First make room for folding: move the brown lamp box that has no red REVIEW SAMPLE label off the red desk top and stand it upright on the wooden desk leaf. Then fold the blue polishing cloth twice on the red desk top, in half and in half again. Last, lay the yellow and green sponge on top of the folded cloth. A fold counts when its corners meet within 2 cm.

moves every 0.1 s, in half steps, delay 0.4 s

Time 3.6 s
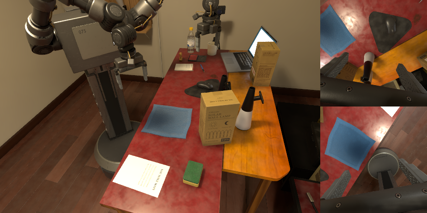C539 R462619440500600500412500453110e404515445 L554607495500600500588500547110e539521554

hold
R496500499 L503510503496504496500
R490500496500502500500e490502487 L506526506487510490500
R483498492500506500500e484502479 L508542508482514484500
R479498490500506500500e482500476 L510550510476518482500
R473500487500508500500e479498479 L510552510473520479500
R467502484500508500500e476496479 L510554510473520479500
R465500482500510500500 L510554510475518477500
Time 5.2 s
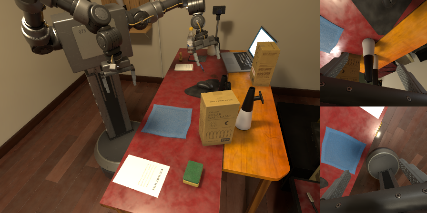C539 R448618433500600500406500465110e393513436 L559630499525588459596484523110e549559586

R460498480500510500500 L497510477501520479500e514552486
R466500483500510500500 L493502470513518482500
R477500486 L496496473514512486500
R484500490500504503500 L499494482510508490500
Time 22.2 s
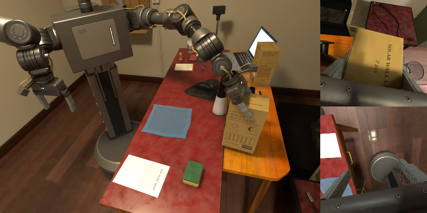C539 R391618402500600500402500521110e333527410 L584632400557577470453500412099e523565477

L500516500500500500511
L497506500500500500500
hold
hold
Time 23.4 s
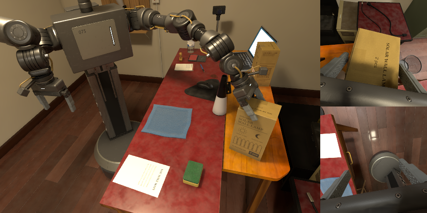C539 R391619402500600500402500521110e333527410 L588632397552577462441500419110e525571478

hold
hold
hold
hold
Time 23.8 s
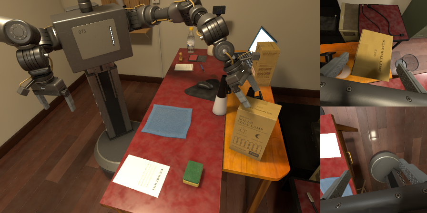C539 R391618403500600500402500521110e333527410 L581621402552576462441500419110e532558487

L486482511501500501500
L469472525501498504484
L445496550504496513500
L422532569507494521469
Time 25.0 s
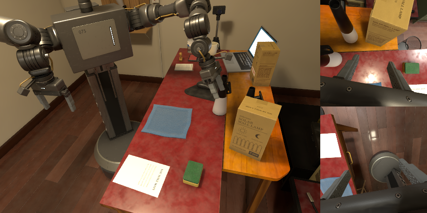C539 R391618402500600500402500521110e333527410 L553631426534589471448493415058e542555502

L404560585513492527500e516530518
L402560586513492527500e513536513
L404560585514492525500e511540508
L402558583514492525500e511538508
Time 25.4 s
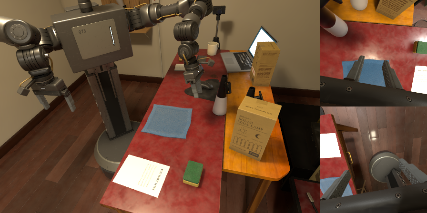C539 R391618403500600500402500521110e333527410 L533643443518596478454489412042e546557509

L402558583513492527500
L402556586514492525500
L407554582514492525500
L414550575513494524500
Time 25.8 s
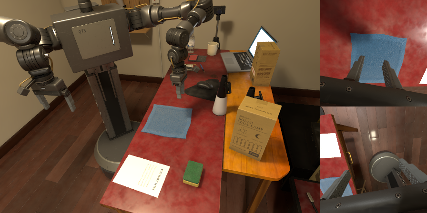C539 R391618403500600500402500521110e333527410 L514655460502599487461489409042e549564512

L434540558510494518500
L452526540507496513500e500528500
Re501498499 L475512520e500510500
Le501500499
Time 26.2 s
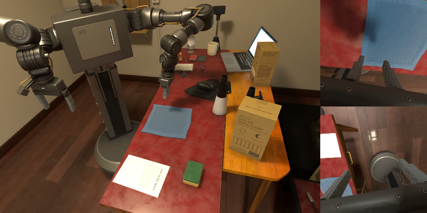C539 R391618402500600500402500521110e333528410 L494666477486599495468491406042e550574512

hold
L500498500
hold
L497512500
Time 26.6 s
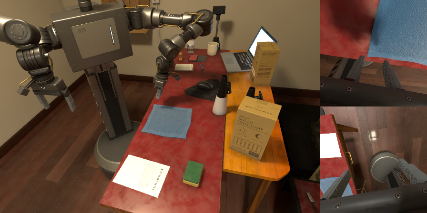C539 R391619403500600500402500521110e333527409 L486672484478598499471492405042e550580512

L493532499
L489550497500498500500
L486562497
L486560497
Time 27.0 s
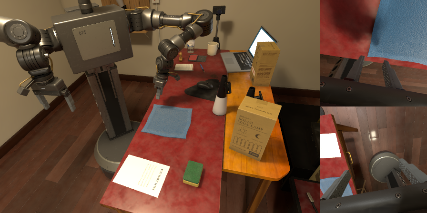C539 R391618402500600500402500521110e333528410 L486672484478598499470492405042e550580512

L487548499
L492536500
L493530501
L496522499499500501493
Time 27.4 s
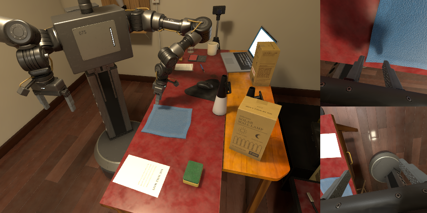C539 R391618402500600500402500521110e333528410 L483682484478598499471493404042e549588510

L497510494
L497506492500498500486
L496506484
L496504487499500501492
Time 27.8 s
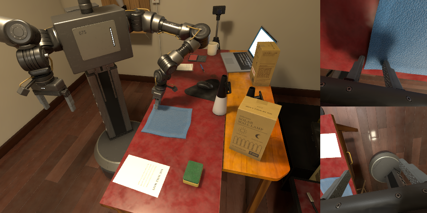C539 R391618402500600500402500521110e333528410 L481690483478598499471492405042e547596508

L494504486
L497504492499500501494
L499504493500500500500
L499504493500500500495
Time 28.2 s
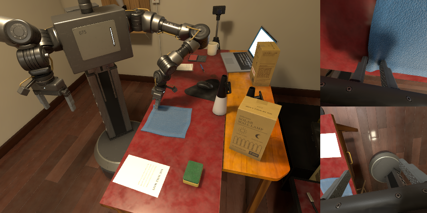C539 R391618403500600500402500521110e333528410 L481690482478598499472493404022e546596507

L499504490
L499504493
L499504496501500499495
L500504500501500499495
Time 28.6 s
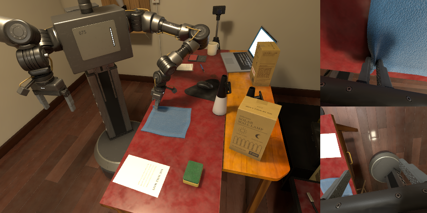C539 R391618403500600500402500521110e333528410 L480690480478597498472492405010e546596506

L500504500e497498494
Le501498499
L501496499
L500480497
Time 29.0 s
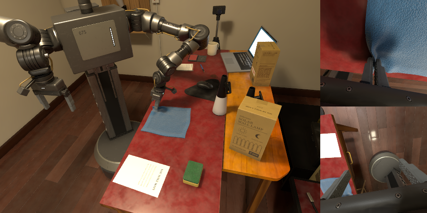C539 R391618403500600500402500521110e333528410 L480690479478598498471492404006e545596505

L499468496
L497464494
L499472496
L499486499
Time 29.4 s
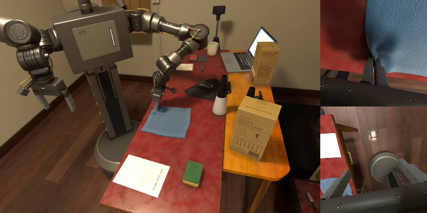C539 R391618403500600500402500521110e333528410 L480689479478598498472492404005e545595504

hold
hold
hold
hold
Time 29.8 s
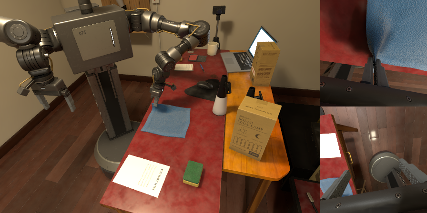C539 R391618402500600500402500521110e333528410 L480683478478598499472492404005e545591503

L494480486506500500500
L486462469511500497500
L477456449517500494500e456452428
L473462436521500493500e439454414
L470470428524500493500e429464409
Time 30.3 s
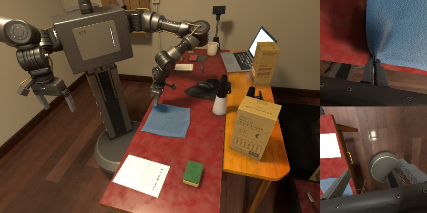C539 R391618402500600500402500521110e333528410 L480683478478598499472492404005e545590503

L469482426524500493500e419476414
L469496426524500493500
L469506426523500492500
L472518432521500493500
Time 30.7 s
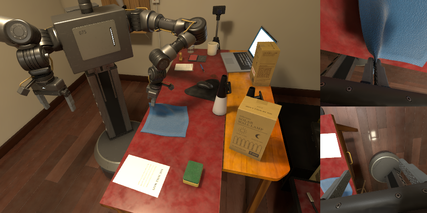C539 R391618402500600500402500521110e333528410 L476675469481598509472503404005e537582490

L473526439518500493500e397506436
L480536449513500496500e409510449
L486540458507500496500e424520466
L489542469504500499500e442530479
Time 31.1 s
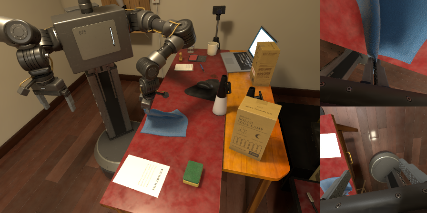C539 R391618403500600500402500521110e333528410 L470673453486595526472522406005e519579473

L492536477503500497535
L496522487501500499500
L497508494
hold
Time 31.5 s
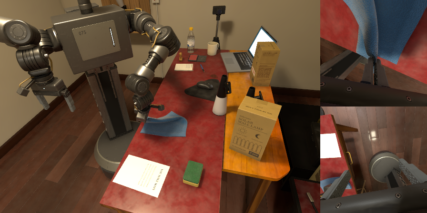C539 R391618402500600500402500521110e333528410 L465680442489592537473533409005e500582462

hold
hold
hold
hold
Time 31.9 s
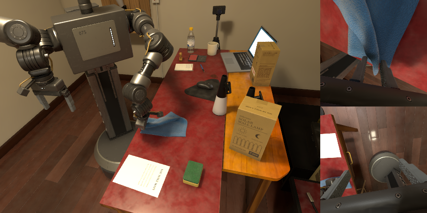C539 R391618402500600500402500521110e333528410 L464685439490592538473534410037e493586460

L493500479496500501500
L487498456492498503500
L482488445489498503500
L486474449486500503500
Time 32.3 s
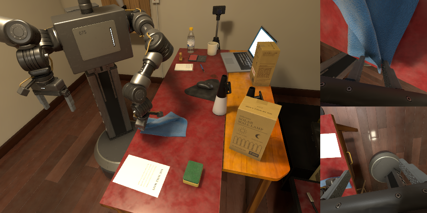C539 R391618402500600500402500521110e333528410 L464685439490592538473534410040e493586460

L496446467480498506500
L514426492476492504500
L548440528479472493500
L578472558484452484503e624474562
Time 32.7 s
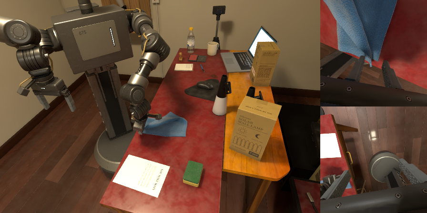C539 R391618402500600500402500521110e333528410 L461683430488594532473528408040e489586458

L596492574489440480500e622486571
L603498578492438480500e609492575
L605500579489436483500e600496583
L603502581487436484500
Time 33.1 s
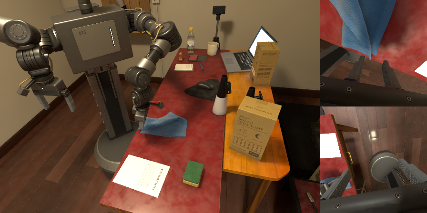C539 R391618402500600500402500521110e333528410 L467672431487598516486515402040e504577464

L600500578486438486500
L592500569486446489500
L569500552490458490500
L547500535493472493500
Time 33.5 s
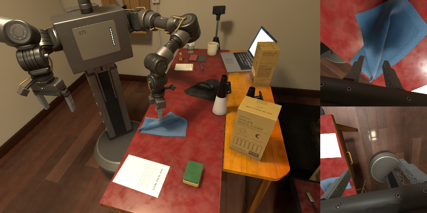C539 R391619402500600500402500521110e333528410 L488671447496600504532505405043e528575480

L521500516497486497500
hold
L500500500
hold
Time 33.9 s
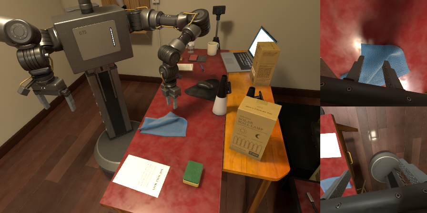C539 R391618403500600500402500521110e333528410 L505671460504600494563493423043e543576498

hold
L490520501500496500500
L480542503500494500500
L475560506501492499500e486540475
L475562503500490500500e480544475
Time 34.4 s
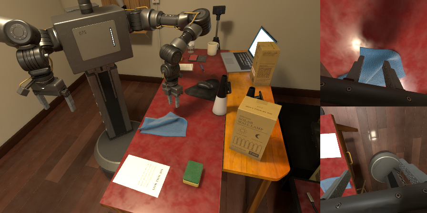C539 R391618402500600500402500521110e333528410 L507671462505600494566492425043e545576501

L477556503500492500500e484538479
L486546503500494500500
L496534501
L500526500499498499492
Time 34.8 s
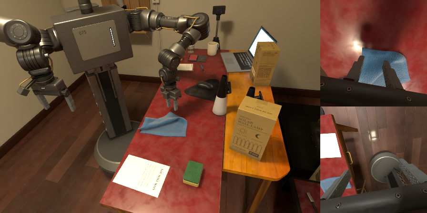C539 R391618402500600500402500521110e333528410 L504679462505600495569492428043e543581498

L501516499
L504506496500500500490
L508506492500500500490
L510506490500500500490
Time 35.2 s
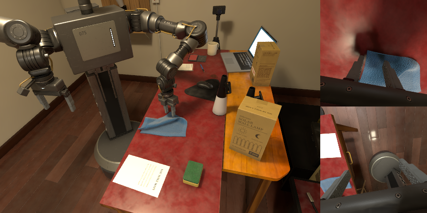C539 R391618402500600500402500521110e332528411 L501689462506600495572492431043e540588495

L507504493500500500494
L507504493500500500490
L507504493
L506504494500500500495
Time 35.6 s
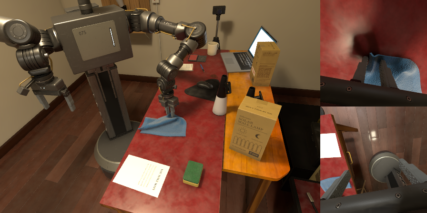C539 R391618403500600500402500521110e332528410 L501690462506600495572492431027e540590495

L508504494
L507504496
L506504497
hold
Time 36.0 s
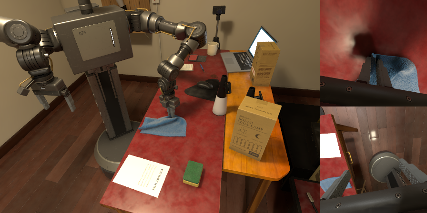C539 R391618403500600500402500521110e332528410 L502690460506600495572492431014e540589495

hold
hold
hold
hold
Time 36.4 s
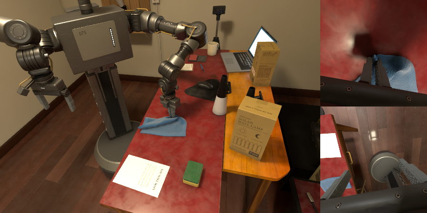C539 R391618403500600500402500521110e332528410 L503690460506600494572492431009e540589495

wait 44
L503502500
L504488499
L507474496
L506464494500500500495
L503466497
L501478499
hold
hold
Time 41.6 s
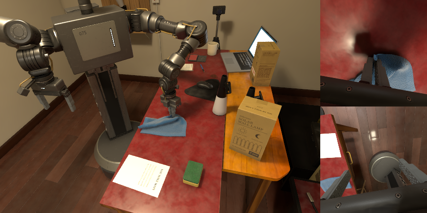C539 R391618402500600500402500521110e332528410 L504688459506600495572492431008e541587495

hold
hold
hold
L500490492503512503500
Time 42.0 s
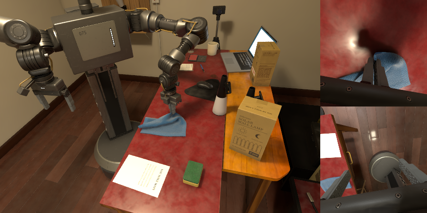C539 R391618402500600500402500521110e332528410 L504683459506600495572492431005e541584496

L501482482506524503500
L503478472508532503500
L504478465510538501500
L506482458510540501500e479476467
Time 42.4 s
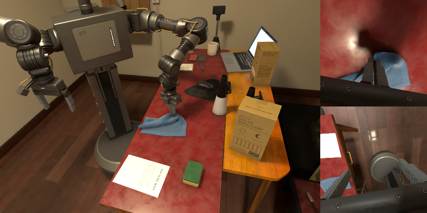C539 R391618402500600500402500521110e332528410 L504683459506600495572492431005e541584496

L507486456508540503500e473478467
L508490455510538504500e470482465
L508492455510538504500
L508500458508538503500
